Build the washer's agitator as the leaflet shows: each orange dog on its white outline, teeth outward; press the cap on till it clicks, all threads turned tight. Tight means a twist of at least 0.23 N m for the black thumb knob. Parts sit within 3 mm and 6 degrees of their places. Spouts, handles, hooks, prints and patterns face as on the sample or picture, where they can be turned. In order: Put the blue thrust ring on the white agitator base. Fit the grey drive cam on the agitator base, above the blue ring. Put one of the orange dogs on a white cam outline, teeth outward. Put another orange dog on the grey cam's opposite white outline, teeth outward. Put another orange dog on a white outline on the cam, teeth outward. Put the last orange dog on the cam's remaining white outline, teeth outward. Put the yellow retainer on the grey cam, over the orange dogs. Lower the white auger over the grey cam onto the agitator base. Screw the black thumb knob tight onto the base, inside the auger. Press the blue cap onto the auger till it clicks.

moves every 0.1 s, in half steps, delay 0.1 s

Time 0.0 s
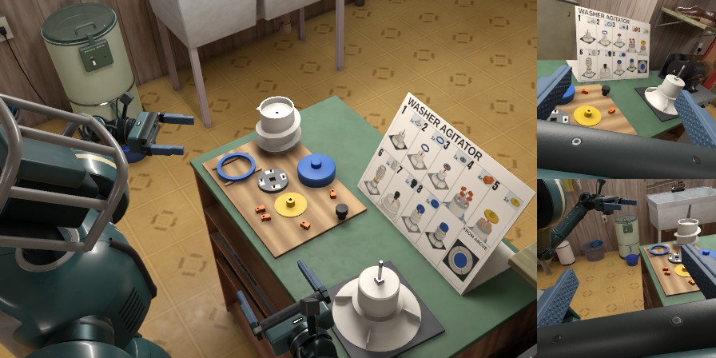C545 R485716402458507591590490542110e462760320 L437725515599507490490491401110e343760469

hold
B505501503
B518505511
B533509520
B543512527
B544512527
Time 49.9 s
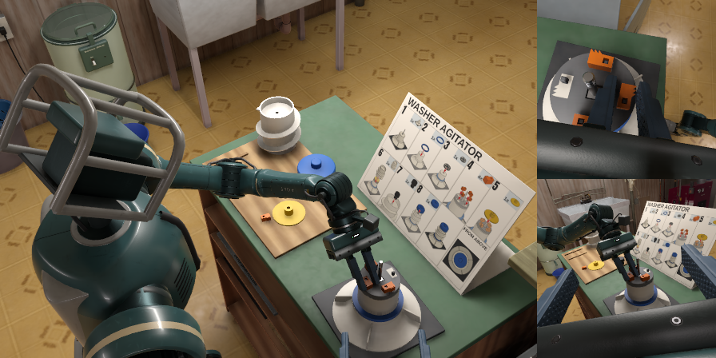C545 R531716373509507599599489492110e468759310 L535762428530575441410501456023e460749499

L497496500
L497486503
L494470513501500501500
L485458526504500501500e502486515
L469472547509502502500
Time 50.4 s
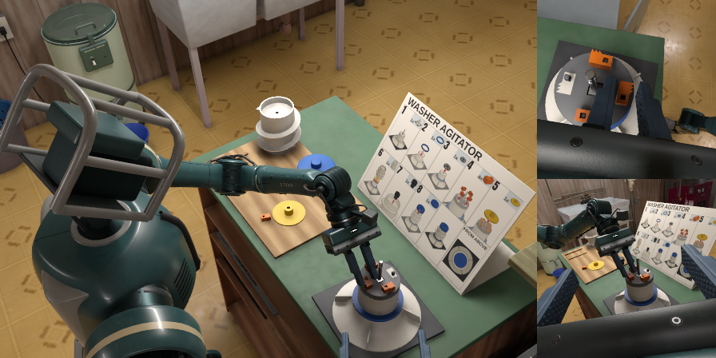C545 R531716373509507599599489492110e468759309 L533757431529576442410501456023e460747501

L452504570516504506500
L440528586520504510500
L435536592522504511500
L435536592522506509500
L436534590522506509500
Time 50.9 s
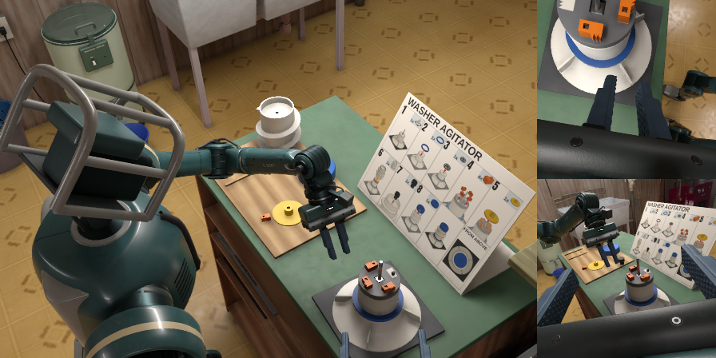C545 R531716373509507599599489492110e468759309 L518762453522587455409502459023e448745516

L435534589522504511500e441492546
L436534590522504511500
L435536592523504510500
L435534592523504510500
L436534590522506509500
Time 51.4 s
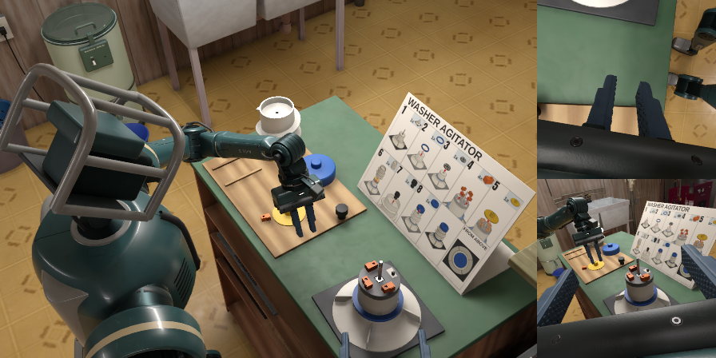C545 R531716373509507599599489492110e468759310 L500771478512596473407502463023e431740528

L436534590522506509500
L436532593523504510500
L435532592522504511500
L442530584520504510500
L449526573517504507500
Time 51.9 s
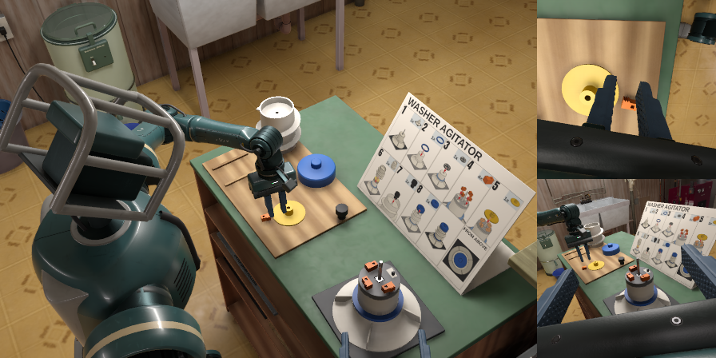C545 R531716373509507599599489492110e468759310 L483780502503600493405501467023e413731537

L461518556514502505500
L474512536510502504500
L487506518
L495502509501500501500
hold
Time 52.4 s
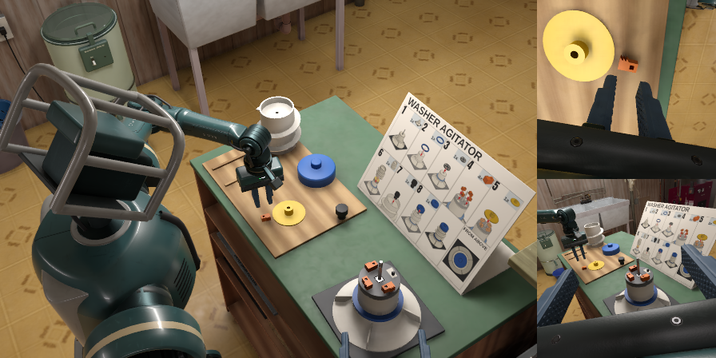C545 R531716373509507599599489492110e468759310 L477783511500600500405500469023e407727538

hold
L501500499
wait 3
L501502499
hold
L500500500
hold
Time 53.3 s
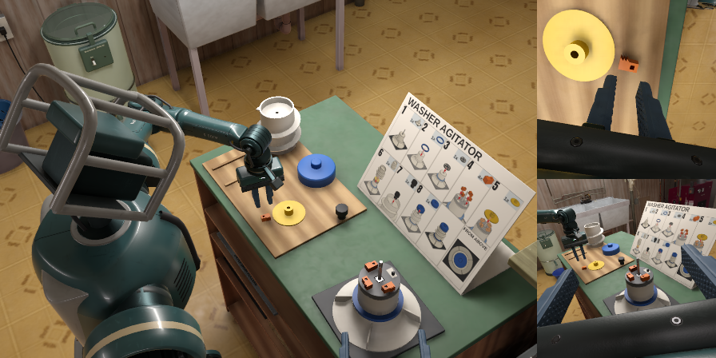C545 R531716373509507599599489492110e468759310 L477783511500600500405500469023e407727538

L500500500500500500510
L499510499
L500520497
L500532497
L501540496
L500538494501500501500
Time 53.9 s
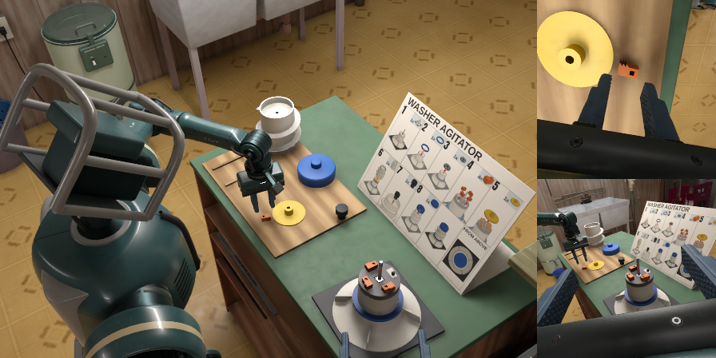C545 R531716373509507599599489492110e468759310 L477789510500600500405500469033e407729538

L501528496
L501522499
L500518497
L499512499
L500504500
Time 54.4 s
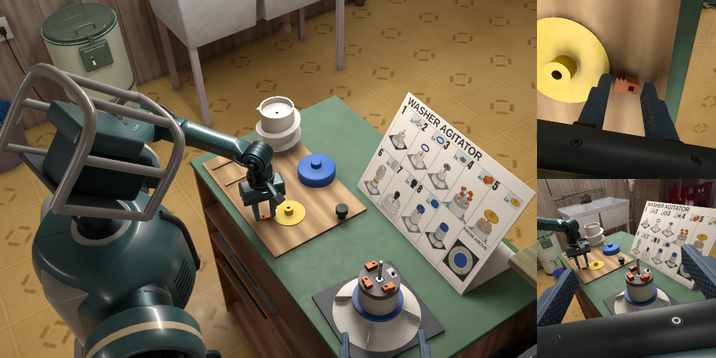C545 R531716373509507599599489492110e468759310 L477795509499600501405500469033e408732536

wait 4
L500498500
hold
hold
hold
L500500500500500500487
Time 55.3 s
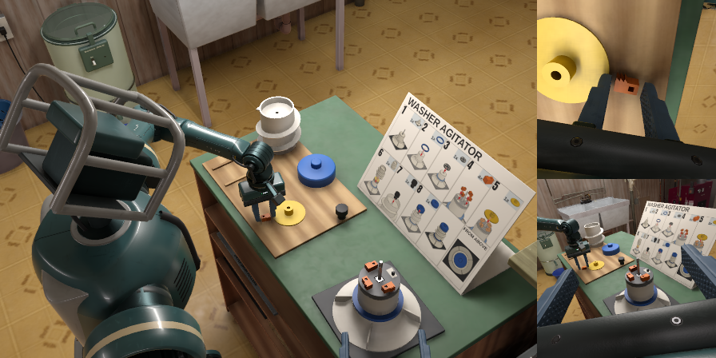C545 R531716373509507599599489492110e468759310 L477795509500600501405500469033e408732537

hold
hold
hold
L499494501
L499486501
L504470498500498500500
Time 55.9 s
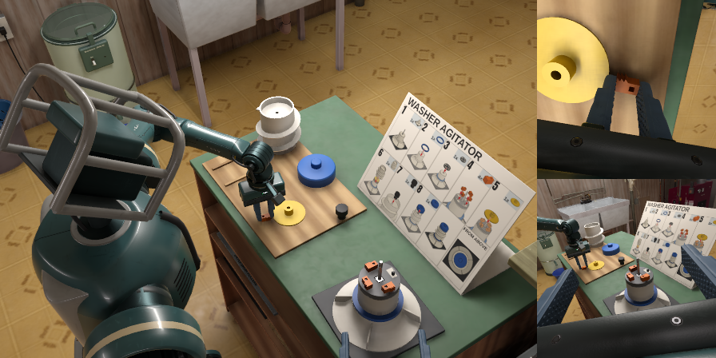C545 R531716373509507599599489492110e468759310 L477794509500600501405500469023e408731537

L507452493500496500500
L517446481500486500500
L536454465500474500500
L549462450500468500500
L553466446500464500500
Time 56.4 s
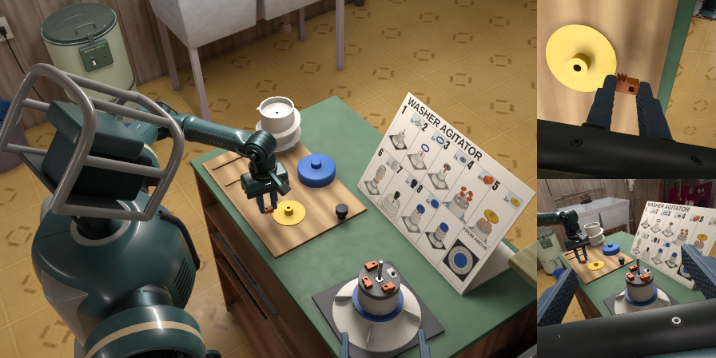C545 R531716373509507599599489492110e468759310 L483782504500600501410500456023e417734535

L555466444500462500500
L553466446500462500500e581504475
L553466446500464500500e580482482
L553464446500464500500e577474482
L553466446500464500500e575470478
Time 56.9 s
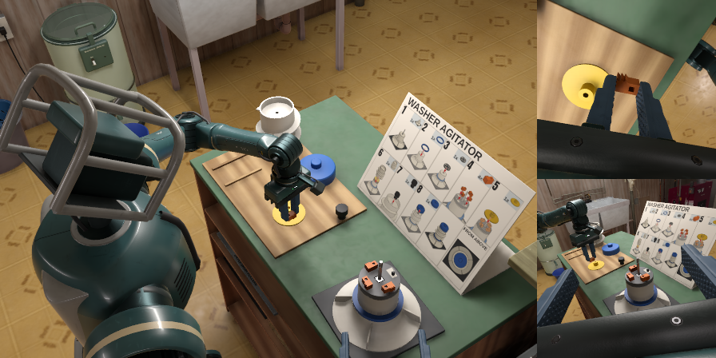C545 R531716373509507599599489492110e468759309 L497773489499600501430500428023e439734528

L553466446500462500500e572464476
L553466446499462499500e570458472
L552464447499464499500e565458469
L552464447500464500500e564452466
L553466446500462500500e564448461
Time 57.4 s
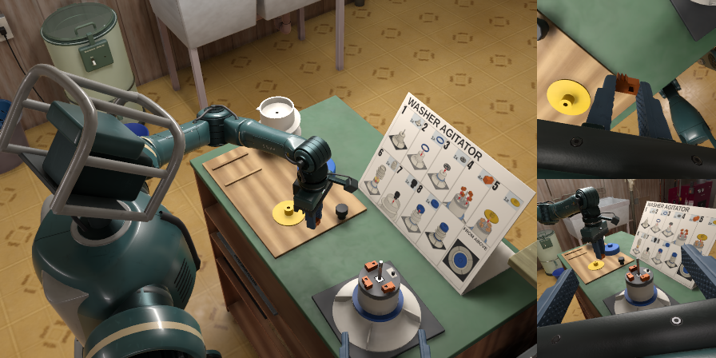C545 R531716373509507599599489492110e468759309 L511763474499600500459500409023e457723520

L553466446500462500500e557456457
L553466446500464500500e554456451
L553466446501464499500
L553464446500464497500
L553464446499464499500
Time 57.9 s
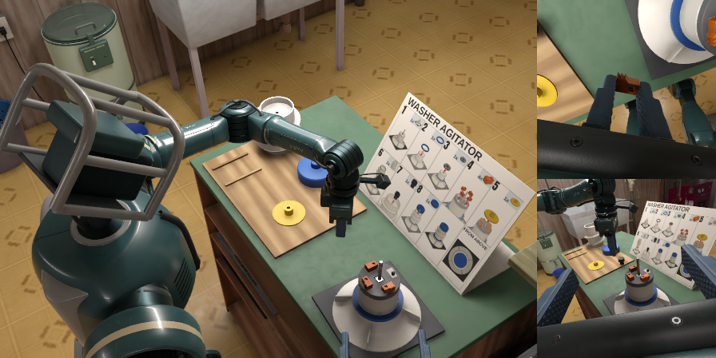C545 R531716373509507599599489492110e468759310 L526754460499600500492500400023e472713506

L553464446500462500500
L553466446501462499500
L553468446501464499500
L552482447499464499500
L551504449499466499500
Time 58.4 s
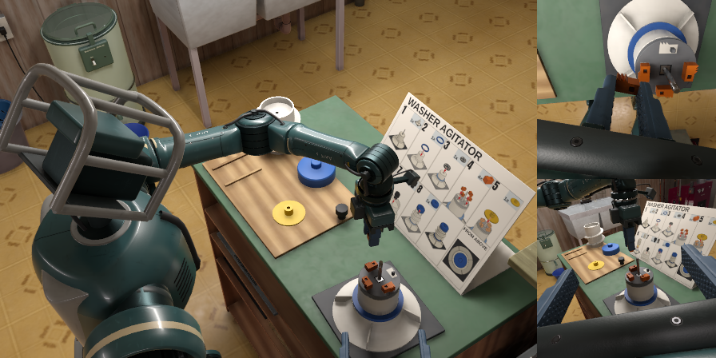C545 R531716373509507599599489492110e468759310 L540745445499600500527500404023e482705486

L541530459501472499500
L525552474501482499500
L511556491
L504542498
L500524500500500500500
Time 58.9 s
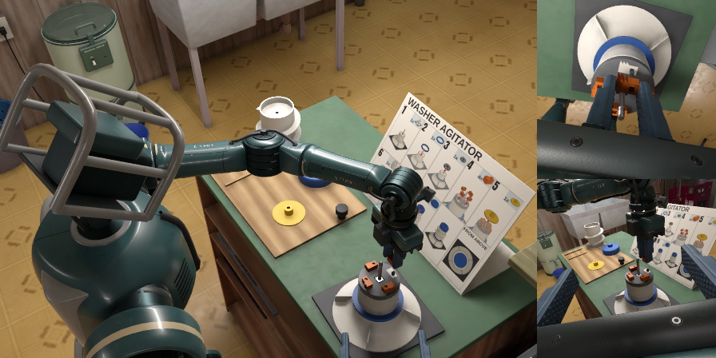C545 R531716373509507599599489492110e468759310 L548755437499600500544500410023e484709476

hold
hold
hold
L500506500
L501512499
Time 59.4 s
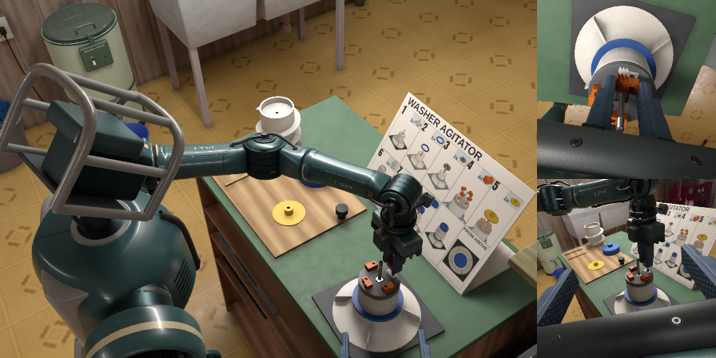C545 R531716373509507599599489492110e468759310 L548757437499600500544500410023e484710476

L501516499
L500516497
L499516499
L500512500
L501506501
